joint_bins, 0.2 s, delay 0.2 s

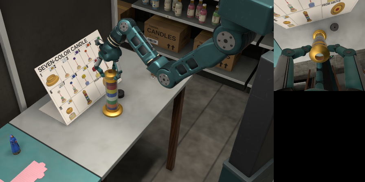R joints -10 33 93 31 -97 139, 556 137 226, 2 0 -100, -46 -89 -1, 50, tips 0 -33 152, 29 17 151, -29 17 151. Torso joints 813. Base. Camera -420 803 1114, 59 -49 -64, -63 -77 1

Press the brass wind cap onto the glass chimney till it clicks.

128 129 133 128 123 131 62 128 130 128 126 127 126 131 127 126 128 128 128 128
